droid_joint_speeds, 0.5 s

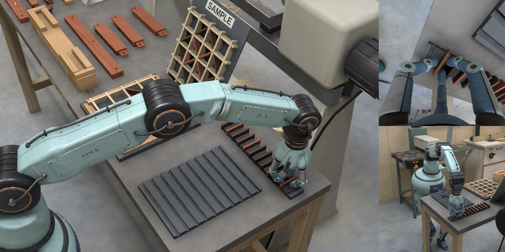R joints 19 56 47 3 68 -109, 620 -221 30, 0 -1 -100, 1 100 -1, 21, tips 0 -18 146, 16 9 147, -16 9 147. Torso joints 244. Base. Camera -65 -781 1092, 38 59 -71, 84 -55 -1

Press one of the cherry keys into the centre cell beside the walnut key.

[0.00, 0.00, 0.00, 0.00, 0.00, 0.00, 0.96, 0.000, 0.014, 0.002, -0.016, -0.010, 0.002, 0.015, -0.010, 0.001, 0.000, 0.000, 0.000, 0.000]
